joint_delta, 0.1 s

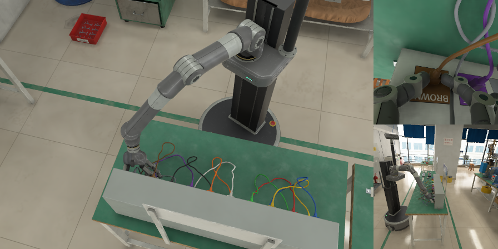R joints 7 73 -14 63 -101 -48 5, 841 -73 868, 42 35 -84, -62 78 2, 17, tips 0 -22 175, 30 108 169, 0 18 177, -30 111 168. Torso joints 878. Base. Camera 1091 553 2471, -35 -35 -87, -64 77 -5

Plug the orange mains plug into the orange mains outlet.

R499501500499500502499515t500493501i500516488m500509501r500511491 B500500500
